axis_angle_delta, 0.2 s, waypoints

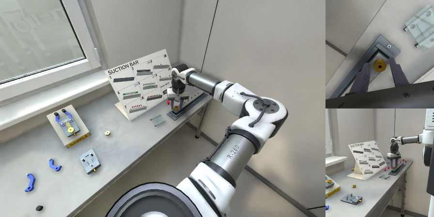R 764 -176 66, 0 0 -100, 7 100 0, 39. Base. Head -9 46. Camera 250 -13 599, 69 -11 -72, -16 -99 0

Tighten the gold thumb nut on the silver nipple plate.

position: -0.1 0.1 -0.3; rotation: 0.15 -0.58 0.80 0.1; gripper: 0.0
base: 0.0 0.0 0.0
